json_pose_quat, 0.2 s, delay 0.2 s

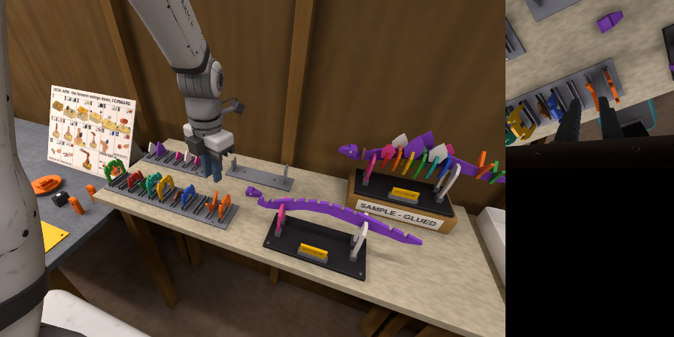R 489 75 112, 0 0 -100, -31 -95 0, 22. Base. Camera 109 -178 471, 74 29 -61, 37 -93 1
{"arm": {"position": [0.489, 0.075, 0.112], "rotation": [0.001, 0.988, -0.156, -0.002], "gripper": 0.022}, "base": [0.000, 0.000, 0.000]}

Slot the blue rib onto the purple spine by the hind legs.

{"arm": {"position": [0.490, 0.136, 0.091], "rotation": [-0.001, 1.000, -0.024, 0.000]}}
